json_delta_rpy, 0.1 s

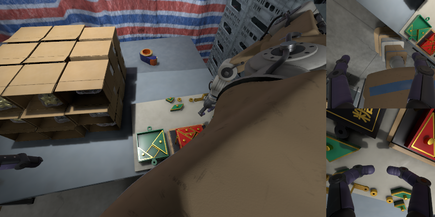R 145 -520 83, 0 0 -100, 29 96 0, 22, tips 0 -19 130, 0 19 130. L 253 128 503, 0 0 -100, 0 -100 0, 126, tips 0 75 146, 0 -74 147. Base. Head -48 56. Camera 62 -56 729, 37 -41 -83, -74 -67 0

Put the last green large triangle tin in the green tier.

{"right": {"position": {"x": -13.7, "y": -24.4, "z": -0.9}}}
